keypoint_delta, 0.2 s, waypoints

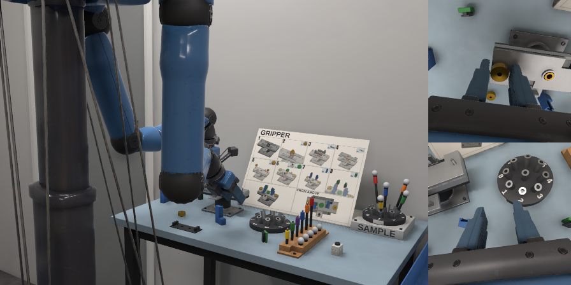R 71 444 1468, 48 71 52, 73 0 -69, 41. L -26 450 1691, 0 100 0, 81 0 -59, 31. Base. Camera 549, 0 18 98, 100 -1 0

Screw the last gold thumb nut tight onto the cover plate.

R499500501502499499501499498 L499477500506501495493501504 B501499500
